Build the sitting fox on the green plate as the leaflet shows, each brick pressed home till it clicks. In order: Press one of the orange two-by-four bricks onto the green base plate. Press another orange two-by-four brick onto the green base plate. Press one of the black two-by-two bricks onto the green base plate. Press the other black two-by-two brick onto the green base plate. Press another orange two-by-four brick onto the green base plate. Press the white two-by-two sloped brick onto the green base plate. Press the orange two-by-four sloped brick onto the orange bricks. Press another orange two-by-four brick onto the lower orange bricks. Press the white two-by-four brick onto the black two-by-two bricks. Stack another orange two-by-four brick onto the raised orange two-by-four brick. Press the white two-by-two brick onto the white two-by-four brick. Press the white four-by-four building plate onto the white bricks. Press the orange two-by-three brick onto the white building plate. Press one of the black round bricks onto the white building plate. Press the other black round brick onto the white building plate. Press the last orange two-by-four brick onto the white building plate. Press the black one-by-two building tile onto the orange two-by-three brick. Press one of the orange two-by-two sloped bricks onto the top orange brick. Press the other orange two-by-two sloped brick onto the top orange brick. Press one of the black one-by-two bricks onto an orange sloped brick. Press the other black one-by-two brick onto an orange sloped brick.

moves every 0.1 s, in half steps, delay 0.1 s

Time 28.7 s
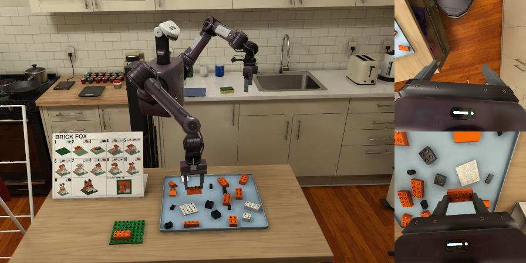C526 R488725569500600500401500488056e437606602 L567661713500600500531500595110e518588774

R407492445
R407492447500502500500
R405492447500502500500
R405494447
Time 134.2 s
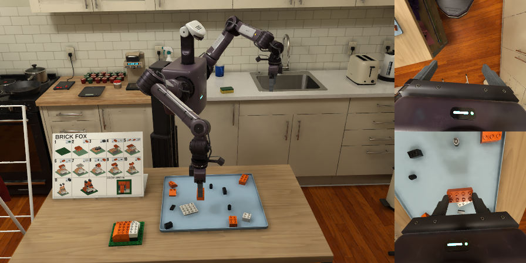C526 R495723559501600501499501400056e448612604 L600661714500600500530500595110e551588775

R404492451498498502500
R406490451
R406490451498498500500
R404490451500496500500
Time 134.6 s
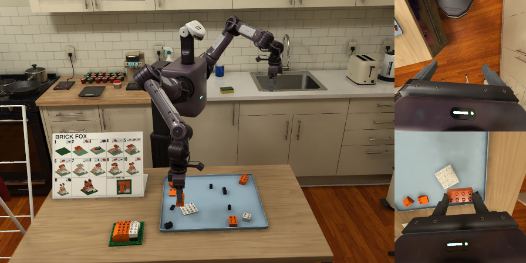C526 R474721548500600500500500400056e445609607 L600661714500600500530500595110e551588775

R404492451
R404492449498498500500
R404492451498498500500
R406490451
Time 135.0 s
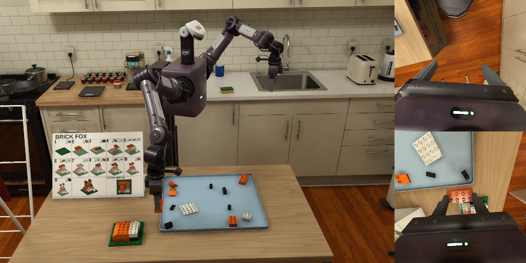C526 R455720538500600500502500400056e445610606 L600661714500600500530500595110e551588775

R406492453500498500500
R412496455
R420504459498498502500
R434516467498498502500
